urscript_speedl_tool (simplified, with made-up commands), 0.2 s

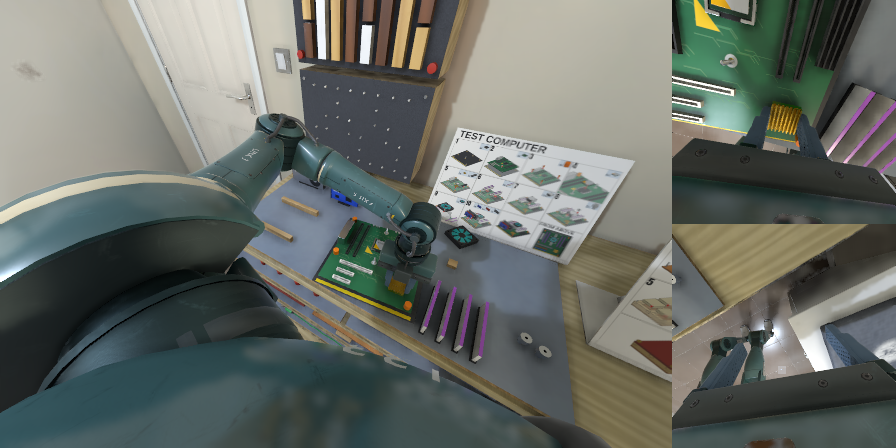R 503 329 -125, 0 100 0, 69 0 -72, 110. L 152 489 288, 0 100 0, 91 0 -42, 37. Base. Head 46 44. Camera 545, 0 70 71, 100 0 0

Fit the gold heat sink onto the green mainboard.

right: speedl(in_tool([0.000, 0.000, 0.000, 0.00, 0.00, 0.00]), a=5)
right: rq_move(0)
left: speedl(in_tool([0.000, -0.005, 0.050, 0.00, 0.00, 0.00]), a=5)
left: rq_move(255)
set_base([0.000, 0.000, 0.00])
set_head([0.00, 0.00])
